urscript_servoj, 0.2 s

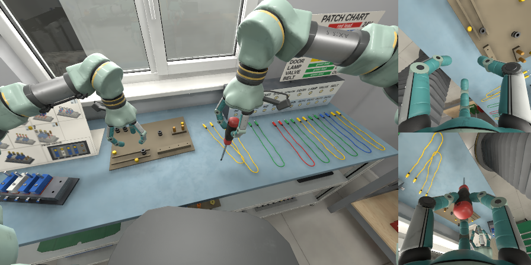R joints 106 26 -85 108 -109 113 97, 431 -61 1084, 0 8 -100, -64 76 6, 25, tips 0 -21 146, 16 9 145, -19 10 146. L joints 88 54 -80 111 -130 122 31, 457 279 980, 0 1 -100, 96 27 0, 57, tips 0 36 146, 32 -18 146, -32 -18 146. Torso joints 358. Base. Head 5 46. Camera 107 8 1393, 69 6 -72, 8 -100 0
servoj([1.8511, 0.4605, -1.4763, 1.8927, -1.9057, 1.9681, 1.6893]) # right
rq_move(210) # right
set_thumb([0.000, -0.021, 0.146]) # right
set_index([0.016, 0.009, 0.145]) # right
set_middle([-0.019, 0.010, 0.146]) # right
servoj([1.5396, 0.9348, -1.4037, 1.9441, -2.2720, 2.1224, 0.5496]) # left
rq_move(153) # left
set_thumb([0.000, 0.036, 0.146]) # left
set_index([0.032, -0.018, 0.146]) # left
set_middle([-0.032, -0.018, 0.146]) # left
set_torso([0.358])
set_base([0.000, 0.000, 0.0000])
set_head([0.0815, 0.7981])

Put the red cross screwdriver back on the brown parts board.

servoj([1.7630, 0.5103, -1.4147, 1.9393, -1.8946, 1.8567, 1.6342]) # right
rq_move(237) # right
set_thumb([-0.002, -0.001, 0.135]) # right
set_index([0.005, 0.001, 0.139]) # right
set_middle([0.006, -0.010, 0.128]) # right
rq_move(158) # left
set_thumb([0.000, 0.034, 0.146]) # left
set_index([0.030, -0.017, 0.146]) # left
set_middle([-0.030, -0.017, 0.146]) # left
set_base([0.000, 0.000, -0.0003])
